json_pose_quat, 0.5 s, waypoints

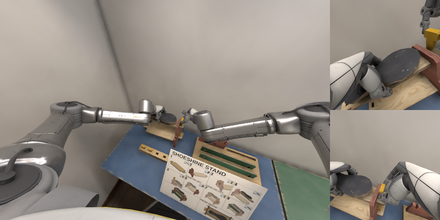R 616 -6 246, 10 46 -88, 97 -22 0, 16, tips 15 28 134, 16 72 135, 7 48 68, -11 47 61. L 651 150 174, -3 -14 -99, -97 23 0, 52, tips 13 -17 134, 24 -85 135, 6 -85 135, -11 -85 131. Base. Camera 138 18 804, 69 14 -71, 20 -98 0
{"right": {"position": [0.616, -0.006, 0.246], "rotation": [0.151, -0.759, -0.605, -0.189], "gripper": 0.016, "thumb": [0.015, 0.028, 0.134], "index": [0.016, 0.072, 0.135], "middle": [0.007, 0.048, 0.068], "ring": [-0.011, 0.047, 0.061]}, "left": {"position": [0.651, 0.150, 0.174], "rotation": [0.056, 0.619, -0.782, 0.045], "gripper": 0.052, "thumb": [0.013, -0.017, 0.134], "index": [0.024, -0.085, 0.135], "middle": [0.006, -0.085, 0.135], "ring": [-0.011, -0.085, 0.131]}, "base": [0.000, 0.000, 0.000]}

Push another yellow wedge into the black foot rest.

{"right": {"position": [0.619, 0.000, 0.238], "gripper": 0.000, "thumb": [0.014, 0.036, 0.132], "index": [0.018, 0.064, 0.133], "ring": [-0.011, 0.046, 0.061]}, "left": {"position": [0.651, 0.149, 0.176], "rotation": [0.061, 0.618, -0.782, 0.047], "gripper": 0.038, "thumb": [0.011, -0.049, 0.126], "index": [0.024, -0.066, 0.132], "middle": [0.006, -0.075, 0.133], "ring": [-0.011, -0.081, 0.132]}, "base": [0.000, 0.000, 0.001]}
